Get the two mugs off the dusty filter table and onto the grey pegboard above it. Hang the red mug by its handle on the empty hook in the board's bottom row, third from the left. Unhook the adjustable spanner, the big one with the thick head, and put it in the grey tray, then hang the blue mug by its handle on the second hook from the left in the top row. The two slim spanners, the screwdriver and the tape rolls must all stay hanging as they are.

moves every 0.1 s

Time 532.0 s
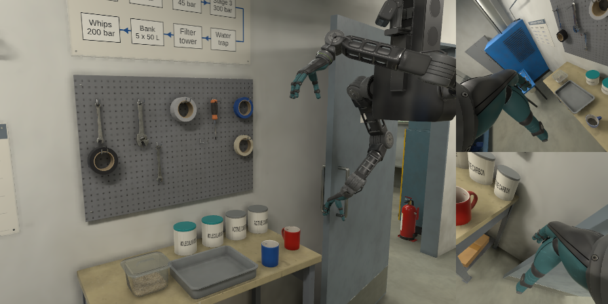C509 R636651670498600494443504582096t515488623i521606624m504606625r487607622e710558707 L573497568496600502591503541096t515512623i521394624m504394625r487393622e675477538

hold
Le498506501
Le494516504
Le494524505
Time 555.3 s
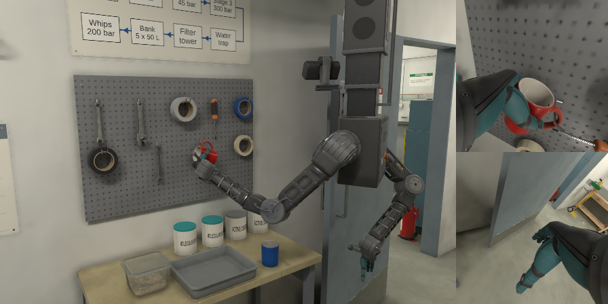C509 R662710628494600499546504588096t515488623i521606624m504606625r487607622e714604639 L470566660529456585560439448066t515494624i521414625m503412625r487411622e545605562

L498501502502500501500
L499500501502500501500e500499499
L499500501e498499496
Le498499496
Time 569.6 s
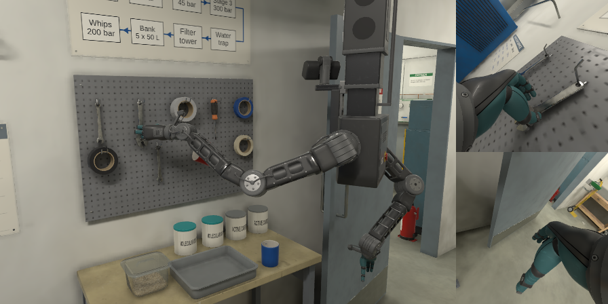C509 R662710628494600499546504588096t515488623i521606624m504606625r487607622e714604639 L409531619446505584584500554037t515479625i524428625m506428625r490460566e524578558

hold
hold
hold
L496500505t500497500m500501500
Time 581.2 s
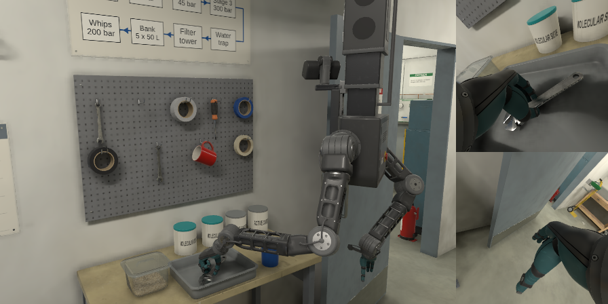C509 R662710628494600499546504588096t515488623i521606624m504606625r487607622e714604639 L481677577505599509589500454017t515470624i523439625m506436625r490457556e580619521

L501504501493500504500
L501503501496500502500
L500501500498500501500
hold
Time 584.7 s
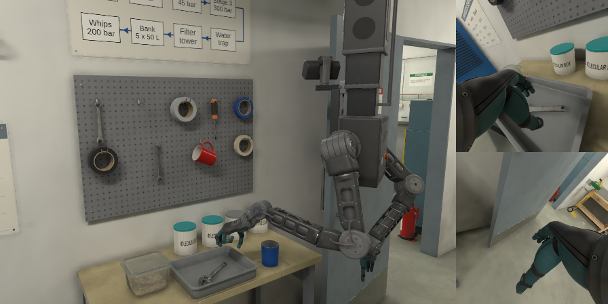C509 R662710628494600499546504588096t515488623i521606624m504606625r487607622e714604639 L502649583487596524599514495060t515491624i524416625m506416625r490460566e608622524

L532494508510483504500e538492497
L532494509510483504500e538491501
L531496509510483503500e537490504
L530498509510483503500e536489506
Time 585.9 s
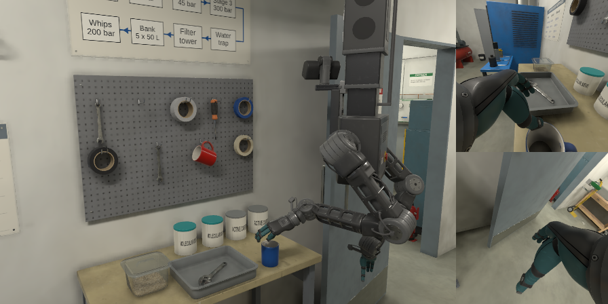C509 R662710628494600499546504588096t515488623i521606624m504606625r487607622e714604639 L539646593449577538572514568060t515491624i524416625m506416625r490460566e645608527

L532505509510482504500e500499494
L532506510510483503500e495502496
L531506510510483503500e492506499
L530505509510483503500e490508501
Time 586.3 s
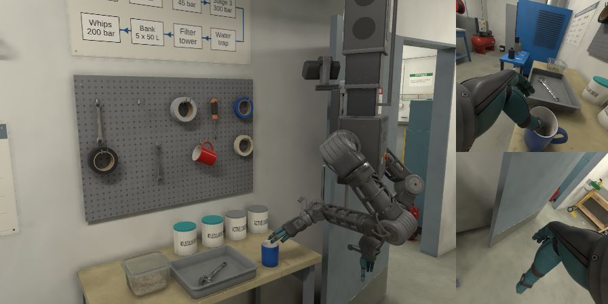C509 R661710628494600499546504588096t515488623i521606624m504606625r487607622e714604639 L552648597437569534553506585060t515491624i524416625m506416625r490460566e644608525

L525504508508486503500e489509502
L519504507506489502500e489507502
L511503504504493501500e490506501
L506502502503496501500e491505499
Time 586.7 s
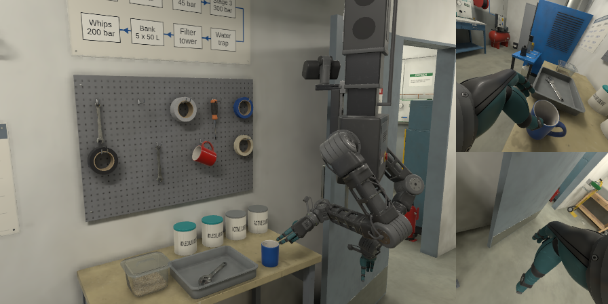C509 R662710628494600499546504588096t515488623i521606624m504606625r487607622e714604639 L559649599430565531540501591060t515491624i524416625m506416625r490460566e639611526

L503501501e492505497
Le492504497
hold
hold
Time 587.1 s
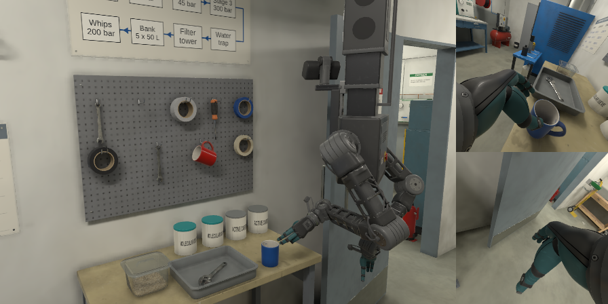C509 R662710628494600499546504588096t515488623i521606624m504606625r487607622e714604639 L559649599430564531540500592060t515491624i524416625m506416625r490460566e637613525

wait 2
L500500500500499500500t500502501i500497501m500499500r500500501
Lt500509501i499490501m499493501r500502513
Lt500516500i498486501m499485501r498490539
Lt500518498i497483498m498481500r497453554
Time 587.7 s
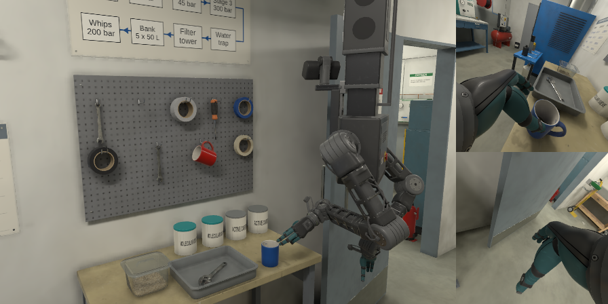C509 R662710628494600499546504588096t515488623i521606624m504606625r487607622e714604639 L559649599429564530539500592078t515500625i523405627m506408626r490462582e637613525

Lm498485499r496436541
Lm499492499r499451517
Lr501478500
Lt500501500r501489498
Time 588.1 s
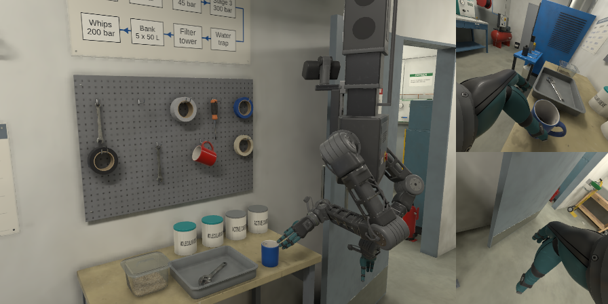C509 R661710628494600499546504588096t515488623i521606624m504606625r487607622e714604639 L559649599429564530539500592096t515512623i521398625m504394625r487400623e637613525

hold
hold
L495510502e486507498
L489520504e475512499
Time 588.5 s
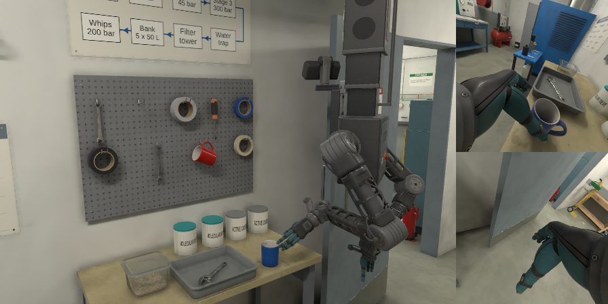C509 R662710628494600499546504588096t515488623i521606624m504606625r487607622e714604639 L558652599429564530539500592096t515512623i521398625m504394625r488393622e635614525

L482527506500501500500e475514504
L481529507e483511509
L482528507e487509512
L483524507e487508512
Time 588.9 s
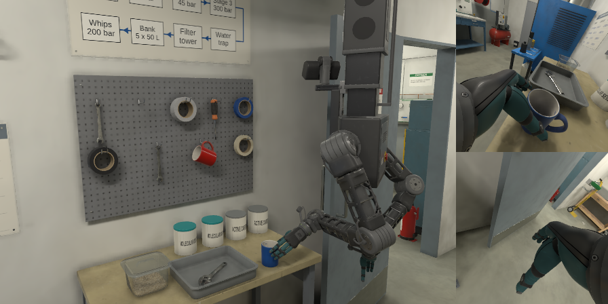C509 R662710628494600499546504588096t515488623i521606624m504606625r487607622e714604639 L552662602430564530540500592096t515512623i521398625m504394625r488393622e627618528

L484521507
L486518506
L490512504
L494507503
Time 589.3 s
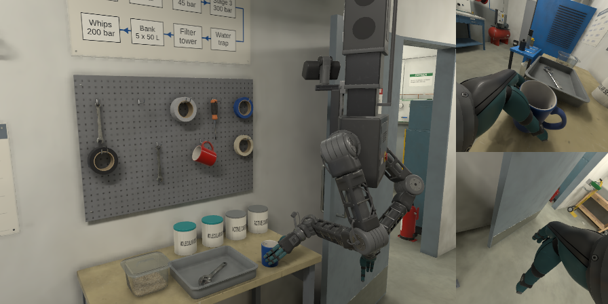C509 R661710628494600499546504588096t515488623i521606624m504606625r487607622e714604639 L546669604430564531540500592096t515512623i521397625m504394625r488393622e623621532

L497504501i501496499
L498502501
Li501496499
Li500499500
L500500500
hold
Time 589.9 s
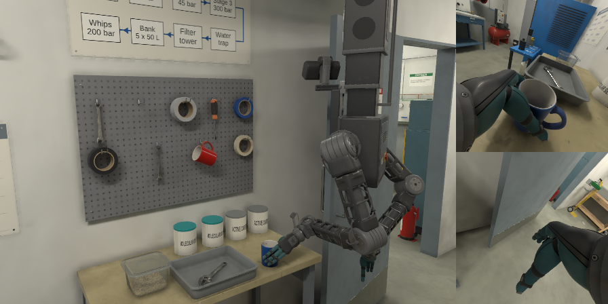C509 R662710628494600499546504588096t515488623i521606624m504606625r487607622e714604639 L545670604430564531540500592096t515512623i521394624m504394625r488393622e622621532

hold
Lt500489501i500515501m500512500r500512500
Li500516501
Lt500486501i500514501m500512500r500511500
Lt500488500i500512500m500512500r500511500
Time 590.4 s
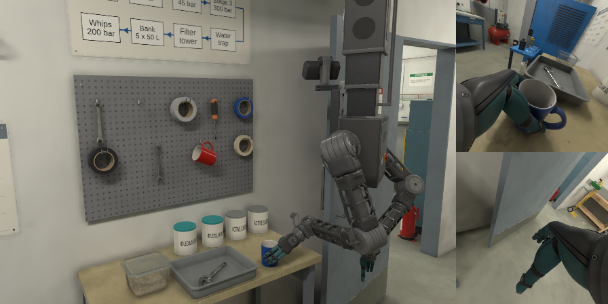C509 R661710628494600499546504588096t515488623i521606624m504606625r487607622e714604639 L545670604430564531540500592076t515499624i521410625m504407625r488406622e622621533

Lt500488500i500501500m500512500r500511500
Lt500495500i500502500m500500499r500506500
Lt501480500i499509500m500501500
Lt502466497i499518499m500506499r500503500
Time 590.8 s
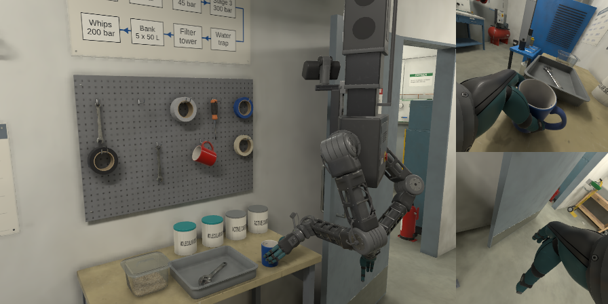C509 R662710628494600499546504588096t515488623i521606624m504606625r487607622e714604639 L545670605430564531540500592071t515496624i521411625m504409625r487411622e622621533

Lt502462495i499520499m500509499r500504500
Lt502462494i499522498m500512499
Lr501505500
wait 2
L500488500
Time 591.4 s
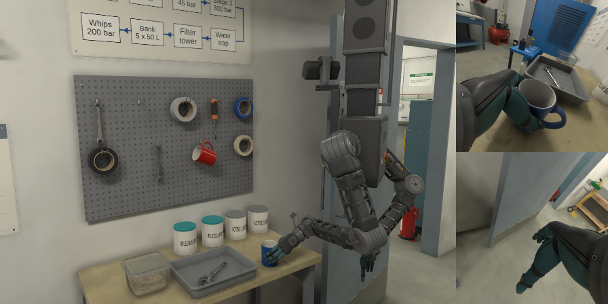C509 R661710628494600499546504588096t515488623i521606624m504606625r487607622e714604639 L545670604430564531540500592069t516495625i521412625m504410625r488411622e622621533

L500473499
L498456499501500500500
L496447498502501499500e501497491
L492442496504502499500e487500485
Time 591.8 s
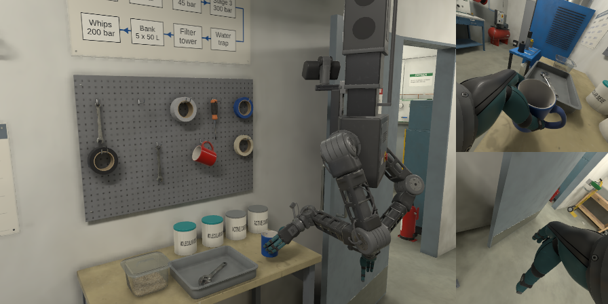C509 R662710628494600499546504588096t515488623i521606624m504606625r487607622e714604639 L545655604431565532540499591069t515495625i521412625m504410625r488411622e624620530

L487442495505503499500e481501484
L478447499508505498500e479504492
L469454507511507496500t501463494i500522498e468507497
L458464513512508496500e461510505
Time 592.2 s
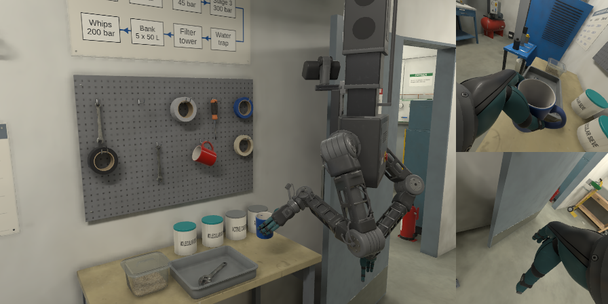C509 R662710628494600499546504588096t515488623i521606624m504606625r487607622e714604639 L539636604434564541545490589069t515495625i521412625m504410625r488411622e615622526

L450471516512507496500e462509513
L448475514511507496500e467507518
L449473510511506496500e467505518
L450469503510506497500e466504515
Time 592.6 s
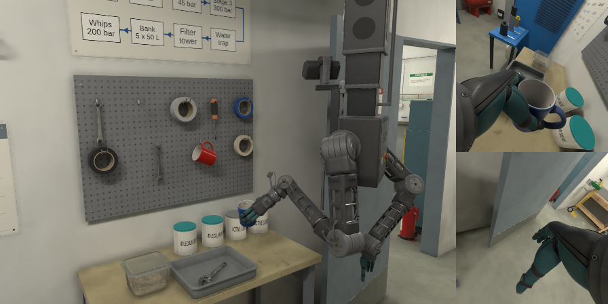C509 R662710628494600499546504588096t515488623i521606624m504606625r487607622e714604639 L518623611444559558553471580069t515495625i521412625m504410625r488411622e600625533

L451465497509505497500e464502514
L454462491508505498500e464500513
L458459487508505498500e464498512
L463457483508505497500e464496510
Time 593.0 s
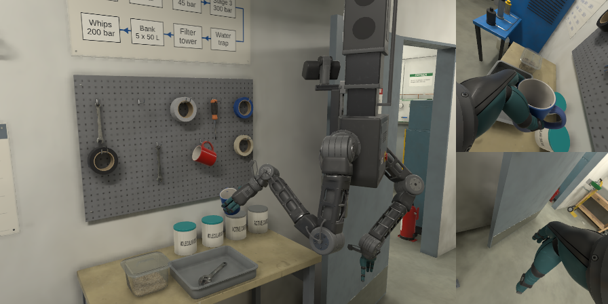C509 R662710628494600499546504588096t515488623i521606624m504606625r487607622e714604639 L499609609451554569557460572069t515495625i521412625m504410625r488411622e586625538

L467454479508505497500e463493510
L472452476507504497500e464491509
L478451473507504498500e464490508
L484450472508505498500e465488508
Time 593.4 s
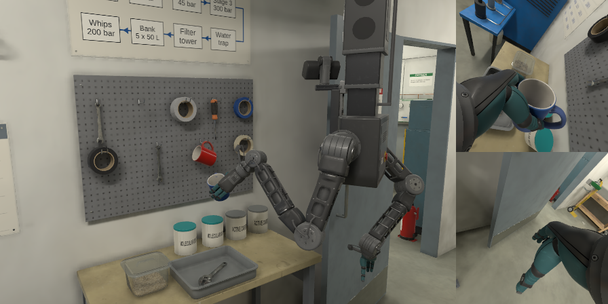C509 R662710628494600499546504588096t515488623i521606624m504606625r487607622e714604639 L488590601458548577559450563069t515495625i521412625m504410625r488411622e572622542

L489450470509505497500e465487508
L496449470510506497500e465484509
L502449471510506496500e464481500
L510450473511507496500e465477485
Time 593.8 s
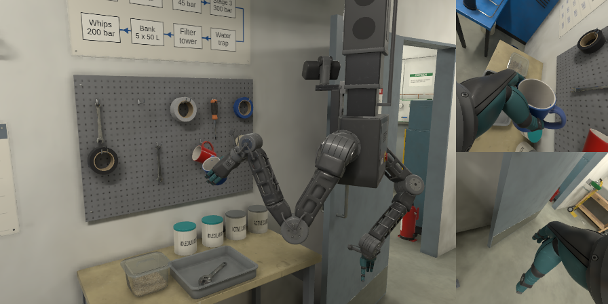C509 R662710628494600499546504588096t515488623i521606624m504606625r487607622e714604639 L486569589467539586562440551069t515495625i521412625m504410625r488411622e558616545

L513450474513508495500e467474472
L511449477514509495500e468471467
L504448481515510494500e469467469
L491448485515510494500e471463468
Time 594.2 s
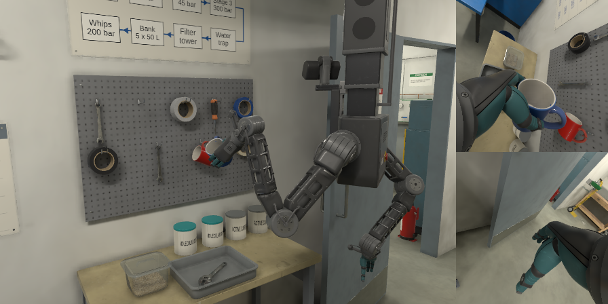C509 R662710628494600499546504588096t515488623i521606624m504606625r487607622e714604639 L490549580480524595562428531069t515495625i521412625m504410625r488411622e545604533

L479449486515509495500e475459464
L472450486514508495500e479456461
L470451486513508495500e483454461
L470451487513508495500e488452462
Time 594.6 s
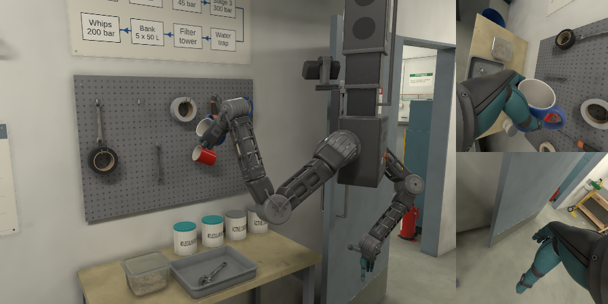C509 R662710628494600499546504588096t515488623i521606624m504606625r487607622e714604639 L481528575493506600558419509069t515495625i521412625m504410625r488411622e535587519

L471453487513507496500e491453468
L475460489511506497500e491463484
L481470492508504497500e491475497
L488481496506503498500
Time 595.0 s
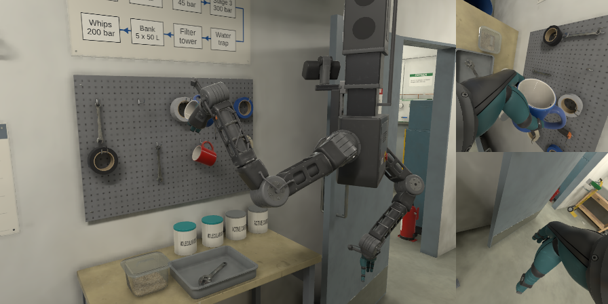C509 R662710628494600499546504588096t515488623i521606624m504606625r487607622e714604639 L472511571502492600554416492069t515495625i521412625m504410625r488411622e531571511

L492488497
hold
L498498500501500499500
hold
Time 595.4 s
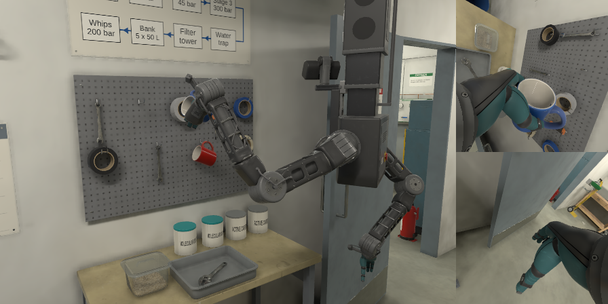C509 R662710628494600499546504588096t515488623i521606624m504606625r487607622e714604639 L470508570503489599553416489069t515495625i521412625m504410625r488411622e530569512

hold
hold
B502503498
B506511490
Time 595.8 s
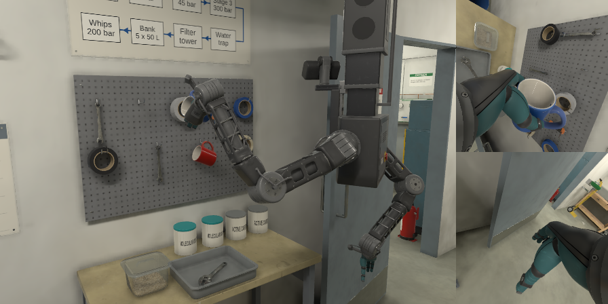C509 R662710628494600499547504588096t515488623i521606624m504606625r487607622e714604638 L470508570503488599552416488069t515495625i521412625m504410625r488411622e530569512

B512524479
L499498499 B518537468
B523548459
B525556452
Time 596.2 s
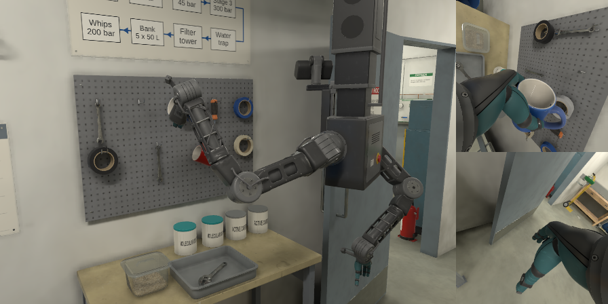C509 R650710616494600499555504584096t515488623i521606624m504606625r487607622e705604625 L453508577513488599551416484069t515495625i521412625m504410625r488411622e511569513

B525561448
B524562448
B520560450
B516554455
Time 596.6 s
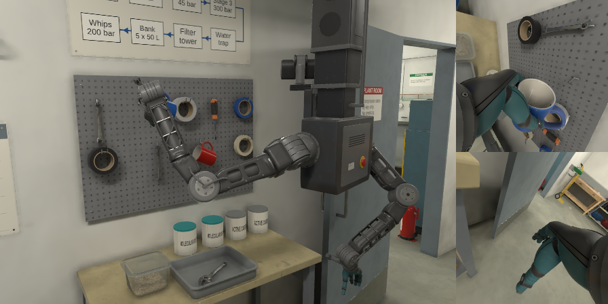C509 R631710598494600500566504575096t515488623i521606624m504606625r487607622e687604599 L431508587527488596548416476069t515495625i521412625m504410625r488411622e479569516

B511545463
B508533473
B504519484
hold
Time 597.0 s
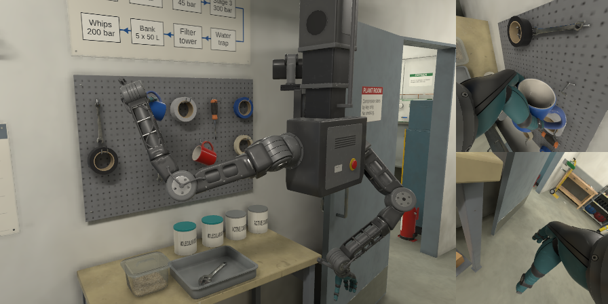C509 R621710589494600501571504570096t515488623i521606624m504606625r487607622e676604584 L422508592533489594547416473069t515495625i521412625m504410625r488411622e462569519

hold
hold
hold
hold
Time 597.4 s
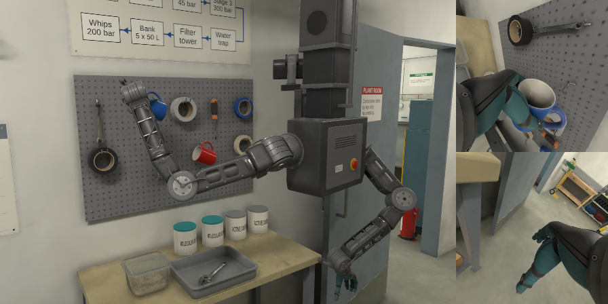C509 R623710590494600501571504570096t515488623i521606624m504606625r487607622e676604584 L423508592533488594547416473069t515495625i521412625m504410625r488411622e462569519

hold
hold
hold
L494499509499500499500
L487500518498500499500
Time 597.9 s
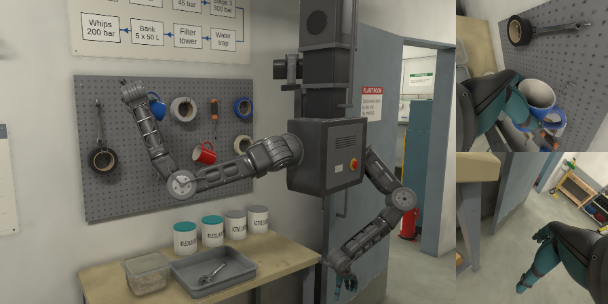C509 R623710589494600501571504570096t515488623i521606624m504606625r487607622e676604584 L422508593533489594546415474069t515495625i521412625m504410625r488411622e462569519

L482500525497500499500
L482501525497500499500
L485503523t503463494i499522498m502512499r499505500
L487505520
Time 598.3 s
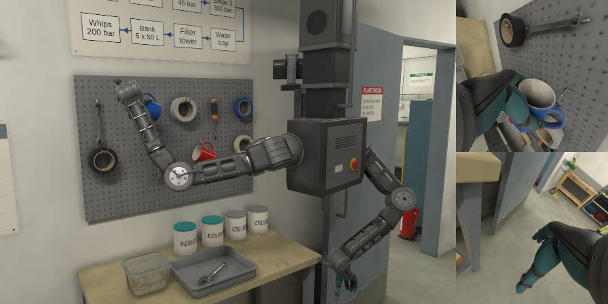C509 R622710590494600501571504570096t515488623i521606624m504606625r487607622e676604584 L415509604533492594545414476069t515495625i521412625m504410625r487411622e459563525

L489505517
L491504514
L492504513501500500500
L492505512502500501500
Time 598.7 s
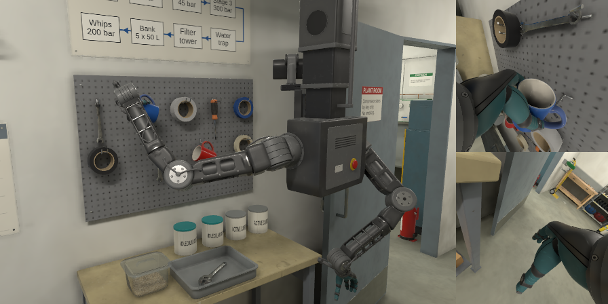C509 R623710590494600501571504570096t515488623i521606624m504606625r487607622e676604584 L411511610533491594545414476069t515494625i521412625m505410625r487411622e459563529

L493505510503500502500
L494505508505500503500
L495504507506500504500
L496504506507500504500
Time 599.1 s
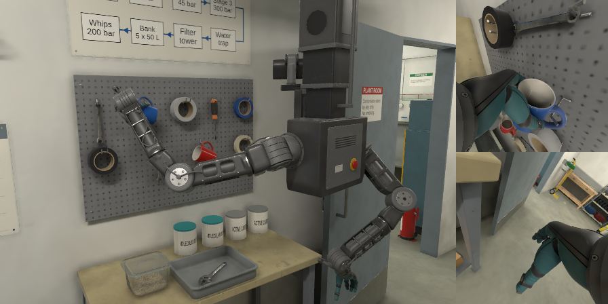C509 R623710590494600501571504570096t515488623i521606624m504606625r487607622e676604584 L409513613534487593548417471069t515494625i521412625m505410625r487411622e460565531

L496503506506499504500
L496505507506499503500
L496504506506500503500
L496505505505500503500
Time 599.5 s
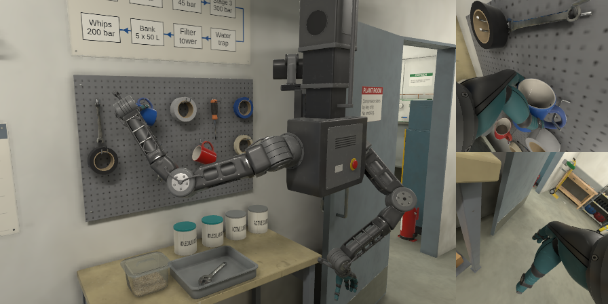C509 R623710590494600501571504570096t515488623i521606624m504606625r487607622e676604584 L407515615535480592553423464069t515495625i521412625m505410625r487411622e461570532

L496503504505500504500m500512499r501506500
L497504504505500503500
L498504504505500503500
L498504504505500503500
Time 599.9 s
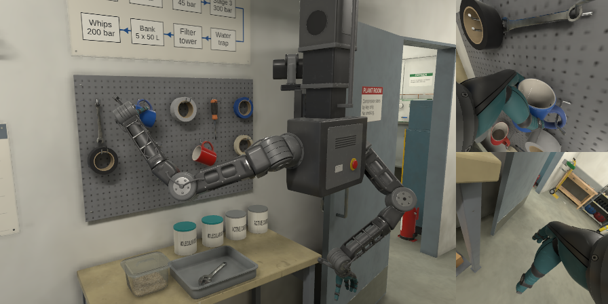C509 R623710590494600501571504570096t515488623i521606624m504606625r487607622e676604584 L406517617535476590556428459069t515495625i521412625m504410625r487411622e462574533

L498502503504500503500
L498502503
L499501501501500501500
L499501501501500500500
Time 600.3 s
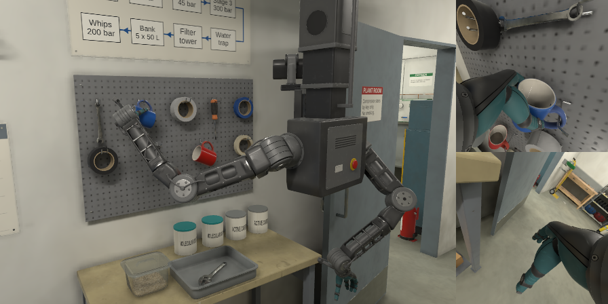C509 R623710590494600501571504570096t515488623i521606624m504606625r487607622e676604584 L406517618536474589558431456069t515495625i521412625m504410625r487411622e463575534

L500500500501500500500
hold
L500499500
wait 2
L500500500t500481499i499511500m500506500r500503500
Lt500501500i500501500m500501500r500501500
Lt500502500i500498500m500498500r500498500
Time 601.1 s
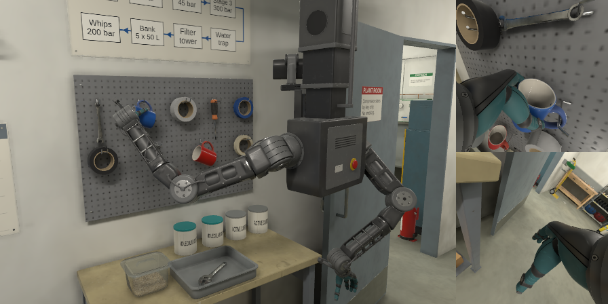C509 R623710590494600501571504570096t515488623i521606624m504606625r487607622e676604584 L406518618536473589558431456071t515496625i521411625m504409625r487411622e463576534

Lt500503500i500496500m500496500r500495500
Lt500509500i500490500m500489500r500492500
Lt500516498i500486499m500485500r501487500
Lt500513498i500490500m500489500
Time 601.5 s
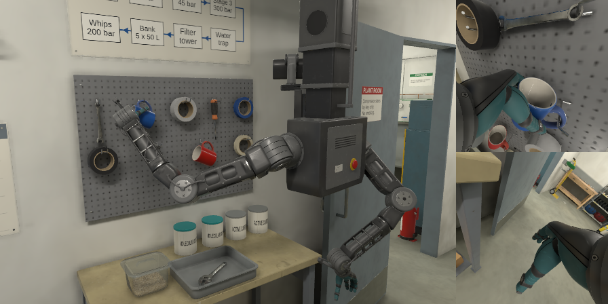C509 R622710590494600501571504570096t515488623i521606624m504606625r487607622e676604584 L406517618536473589558431456085t515503625i521403625m504402626r487405622e463576534

Lt500506499i500495500r500492500
L499500499i500498500r500495499
hold
hold
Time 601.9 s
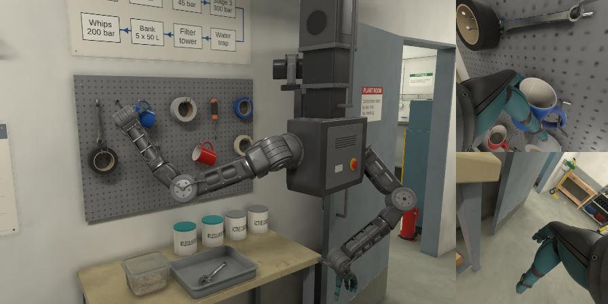C509 R622710590494600501571504570096t515488623i521606624m504606625r487607622e676604584 L405517617536473589558431456096t515512623i521395624m504394625r488393621e463576534

hold
hold
L500500499
L499502494i500498499
L497504485
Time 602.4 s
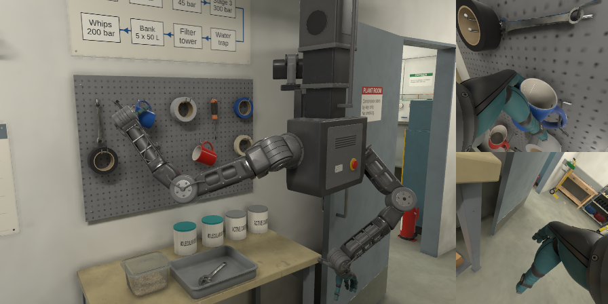C509 R622710590494600501571504570096t515488623i521606624m504606625r487607622e676604584 L405518616536473589558431456096t515512623i521396625m504394625r488393621e463576534

L494507475
L493509468i500497499
L494509463
L498510459
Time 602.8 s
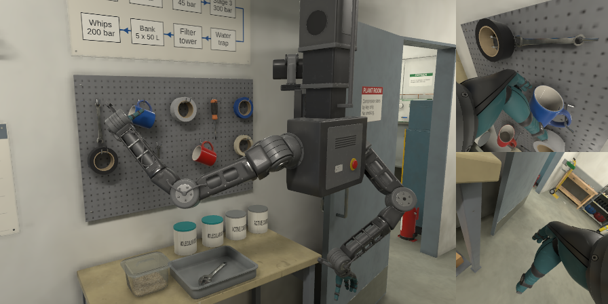C509 R622710590494600501571504570096t515488623i521606624m504606625r487607622e676604584 L403521603536473589558431456096t515512623i521395625m504394625r488393621e464578527

L506510456
L517510453
L525510453
L529509453
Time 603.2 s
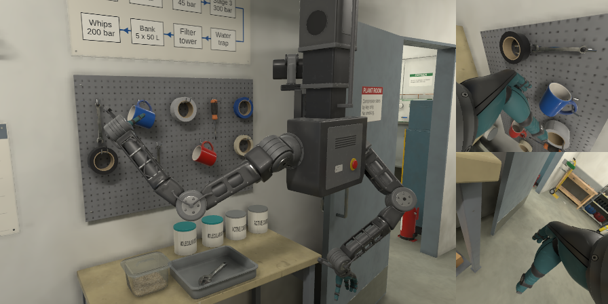C509 R622710590494600500571504570096t515488623i521606624m504606625r487607622e676604584 L409525584536473590558431456096t515512623i521395624m504394625r488393621e469584517

L527508459
L522506467
L515505477
L509503486
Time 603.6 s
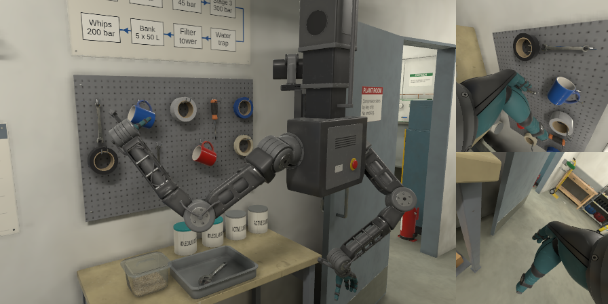C509 R623710590494600501571504570096t515488623i521606624m504606625r487607622e676604584 L417527572536473589558431456096t515512623i521395624m504394625r488393621e475591511

L505502493
L502500497
hold
L500500499
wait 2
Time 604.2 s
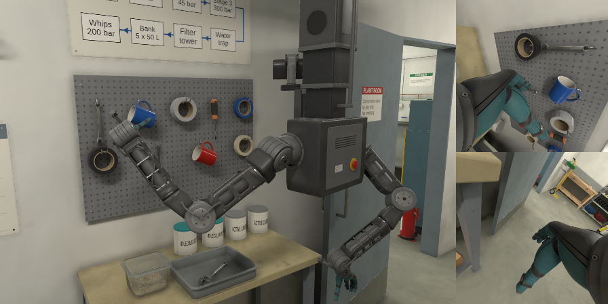C509 R622710590494600501571504570096t515488623i521606624m504606625r487607622e676604584 L418528570536473589558431456096t515512623i521395624m504394625r488393621e476592510

hold
hold
hold
L501500501
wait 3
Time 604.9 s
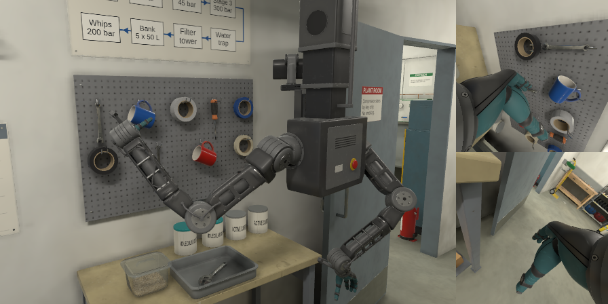C509 R622710590494600501571504570096t515488623i521606624m504606625r487607622e676604584 L418528571536473589558431456096t515512623i521395624m504394625r488393621e476592510

hold
hold
hold
hold
